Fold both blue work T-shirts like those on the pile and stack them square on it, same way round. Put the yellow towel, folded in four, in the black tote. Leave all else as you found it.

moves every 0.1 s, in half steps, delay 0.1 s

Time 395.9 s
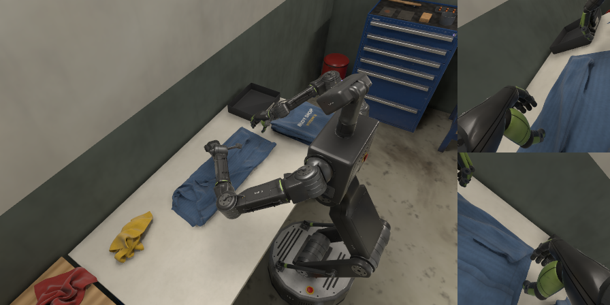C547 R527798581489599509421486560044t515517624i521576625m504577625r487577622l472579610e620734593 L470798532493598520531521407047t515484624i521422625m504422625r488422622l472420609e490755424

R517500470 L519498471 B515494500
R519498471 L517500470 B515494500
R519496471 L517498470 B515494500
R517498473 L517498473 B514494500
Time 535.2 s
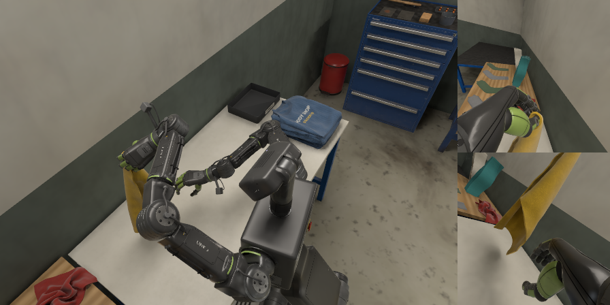C547 R439776457453588498412453495046t515516624i521577625m504577625r487578622l472580609e538743513 L406685429435564540553501585000t516457622i521443625m504445624r487447621l472445609e448670357

hold
hold
hold
hold
R504500489492508506500
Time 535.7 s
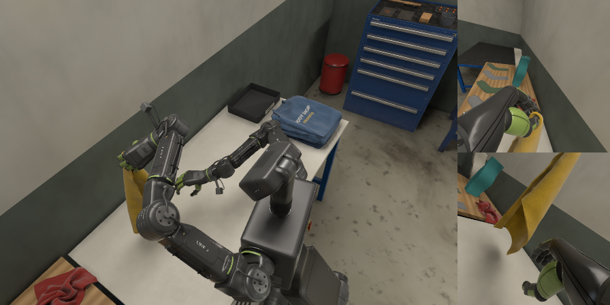C547 R439776457453588498412453495046t515516624i521577625m504577625r487578622l472580609e538743513 L406685429435564540553501585000t516457622i521443625m504445624r487447621l472445609e448670357

R509500481481514511500t500501500
R509498476478516514500
R509498476478518514500
R508500477478518514500
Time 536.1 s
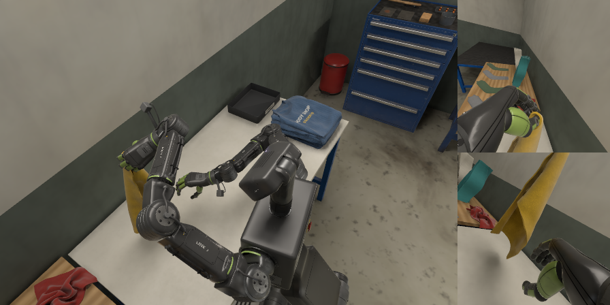C547 R440776454447585492415448508046t515516624i521577625m504577625r487578622l472580609e539748512 L406685429435564540553501585000t516457622i521443625m504445624r487447621l472445609e448670357

R508500477479516515500t500501500l500499500
R509500478481516514500t500500501
R511500477478518514500
R511500477478518514500
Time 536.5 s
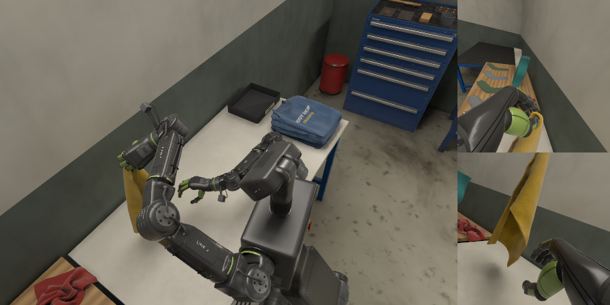C547 R441776449437577487423442527045t515517624i521577625m504577625r487578622l472580609e540758508 L406685429435564540553500585000t516457622i521443625m504445624r487447621l472445609e448670357

R509498476478516514500t500502500e497542475
R509500476478516514500t500500499i500499500
R508502477480516513500
R508500477480518513500t500499500
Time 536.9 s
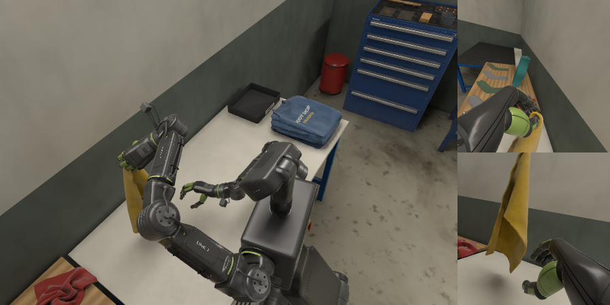C547 R443776445428567483434441546044t515518625i521577625m504577625r487578622l472579609e540768502 L406685429435564540553501585000t516457622i521443625m504445624r487447621l472445609e448670357

R509500476481518514500t500501500r500499500
R509502476479516515500t500501500m500499500
R509502476478516514500
R508500477478516514500e495538456
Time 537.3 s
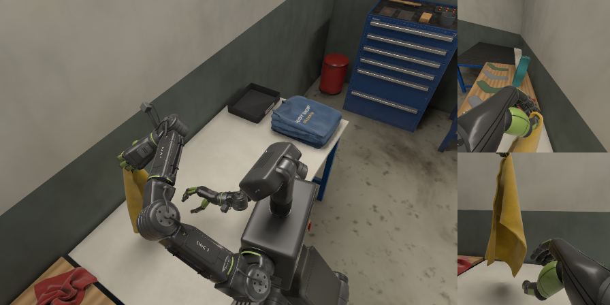C547 R445776440419557483447444563044t515517624i521576625m504577625r487577622l472579609e540778493 L406685429435564540553501585000t516457622i521443625m504445624r487447621l472445609e449670357

R507500475480516513500m500501500e492536456
R497500475478518514500m500500501e486538448
R487500472478518514500
R481500471478518514500m500499500
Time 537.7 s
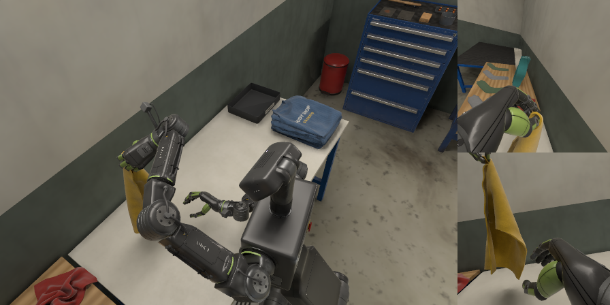C547 R445776435412545485461451578044t515518624i521576625m504577625r487577622l472579609e539787483 L406685429435564540553501585000t516457622i521443625m504445624r487447621l472445609e449670357

R480500473476518515500t500501500l500499500
R481498474476518515500t500500501
R483498473478518514500
R483500473478518514500
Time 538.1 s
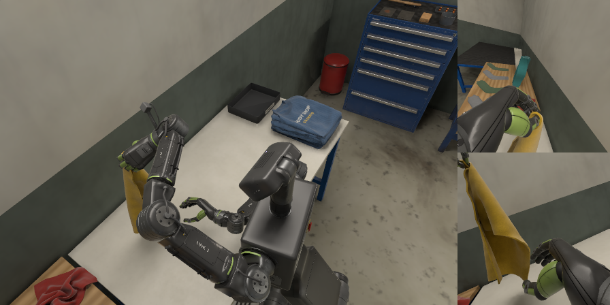C547 R441776430406533490477463590043t515518624i521576625m504576625r487577622l472579609e535794469 L406685428435564540553500585000t516457622i521443625m504445624r487447621l472445609e448670357

R480500473479518515500e473514440
R480500473479518515500t500500499e472510441
R481498474476516515500t500501499i500499500m500499500r500499500e473508440
R483498473476516515500e475506436
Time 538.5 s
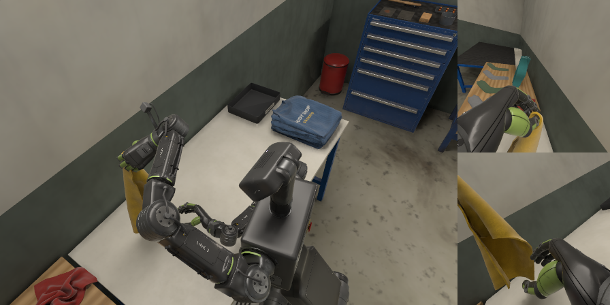C547 R436776425402522499493476597043t515518625i521576625m504576625r487577622l472578609e529797456 L406685428435564540553500585000t516457622i521443625m504445624r487447621l472445609e448670357

R483498473478518514500e474502437
R480498473478518514500e470498440
R479498475478516514500e463492453
R475500486486510508500e457486485
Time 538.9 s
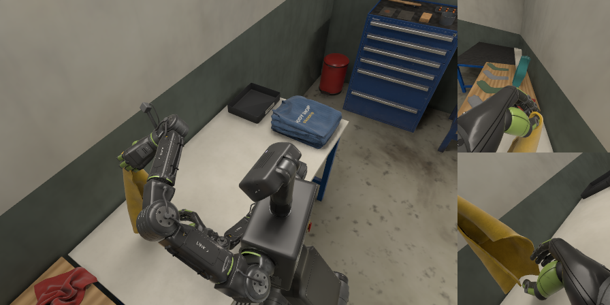C547 R432776419401512508508494599041t515519624i521575625m504575625r487576622l472578609e524798442 L406685428435564540553500585000t516457622i521443625m504445624r487447621l472445609e448670357

R470502497e454482509
R469502505e458480521
R472500506e461480521
R482500503e477488512
